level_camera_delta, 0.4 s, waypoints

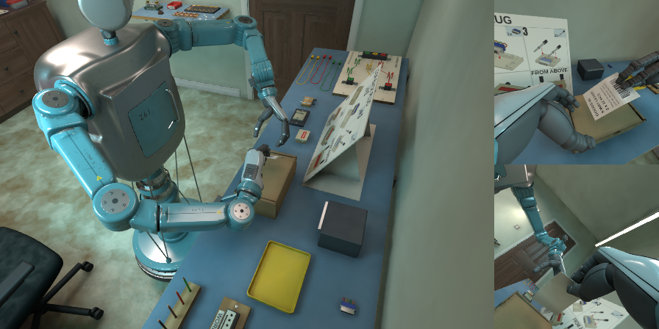R 11 604 636, 36 47 81, 12 -88 46, 0, tips 15 38 124, 20 49 125, 5 50 125. L 28 642 759, -43 72 -54, -89 -24 39, 64, tips 15 -7 125, 21 -86 125, 4 -86 126. Base. Camera 783, -4 71 71, 100 6 0

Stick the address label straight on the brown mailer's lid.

R500508501502503504500t501511496i500494498m500498500 L500500500500500500501t501500500i500501500m499501500 B500500500
